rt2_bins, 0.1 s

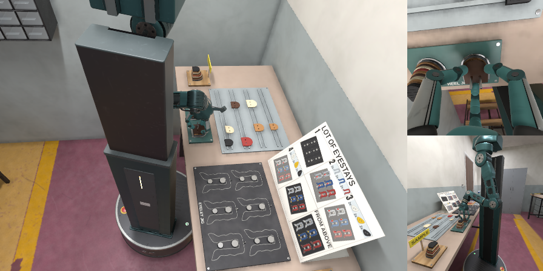R 139 -169 41, 0 0 -100, -96 29 0, 38, tips 0 -25 152, 25 14 152, -25 14 152. Base. Camera -618 -240 979, 60 4 -80, 19 -98 10

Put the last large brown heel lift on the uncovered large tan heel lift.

0 128 128 128 128 128 128 215 128 128 128 128 128 128 128 128 128 128 128 128
